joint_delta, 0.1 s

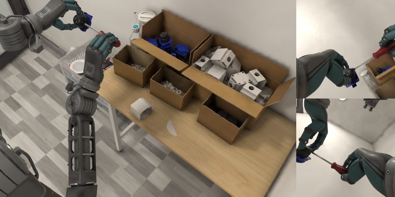R joints 2 20 -37 123 -109 -35 106, 506 -63 1021, 99 15 2, -3 4 100, 18, tips 14 30 124, 22 63 125, 3 64 125, -12 63 121. L joints 67 46 -76 140 -7 -91 80, 506 93 1030, 73 -1 -68, -68 1 -73, 27, tips 15 -25 124, 24 -67 125, 6 -67 125, -11 -44 56. Torso joints 249. Base. Camera 91 -573 1579, 46 39 -80, 65 -76 0

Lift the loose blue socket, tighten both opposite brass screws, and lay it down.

R436405559556682614276485t503528489i499484494m501493497r500495498 L479504459501375511527485t504480495i498511497m500510496r500500500 B500500500
